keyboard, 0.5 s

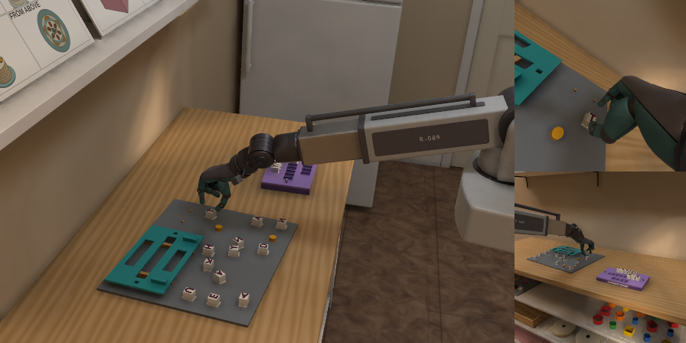R -78 901 1552, -11 99 6, -88 -13 46, 16, tips 15 23 121, 15 72 123, 6 36 87, -8 31 78, -18 32 70. Base. Camera 1753, 2 46 89, 100 -5 0

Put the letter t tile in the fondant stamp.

> d4 f12 s1 x4 thumb 0 4 0 index 0 -1 0
